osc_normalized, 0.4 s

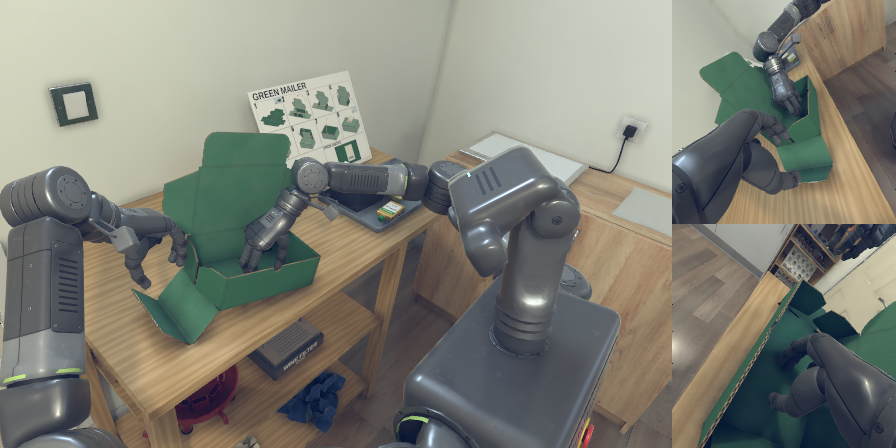R 556 -40 903, 3 2 -100, 15 99 2, 42, tips 15 18 124, 23 75 126, 6 75 125, -10 41 67, -21 39 60. L 546 194 1045, 2 -10 -99, -18 98 -11, 47, tips 15 -16 125, 24 -78 126, 6 -78 125, -10 -40 66, -21 -39 59. Base. Camera 10 451 1531, 50 -66 -56, -75 -65 9

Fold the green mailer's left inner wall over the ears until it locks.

[0.014, -0.016, -0.058, -0.002, 0.001, -0.019, 0.12, 0.000, 0.000, 0.000, 0.000, 0.000, 0.000, 0.000, 0.000, 0.000, 0.000, 0.000, 0.000, 0.000, 0.000, 0.000, 0.000, 0.000, 0.000, 0.000, 0.000, 0.000, 0.03, 0.000, 0.000, 0.000, 0.000, 0.000, 0.000, 0.000, 0.000, 0.000, 0.000, 0.000, 0.000, 0.000, 0.000, 0.000, 0.000, 0.000, 0.000]
